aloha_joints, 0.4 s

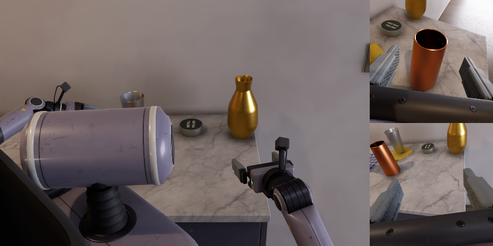R joints 60 28 -44 116 -119 53 11, 482 7 253, 49 83 -26, 86 -50 1, 94. L joints 84 116 -83 96 -23 53 -73, 374 547 210, 82 -47 -33, -50 -87 0, 94. Torso joints 388. Camera -190 -508 857, 57 65 -50, 74 -67 -4
[1.473, 2.019, -1.456, 1.669, -0.396, 0.922, -1.278, 1.00, 1.042, 0.496, -0.760, 2.022, -2.071, 0.932, 0.197, 1.00, 0.388]

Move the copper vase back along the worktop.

done
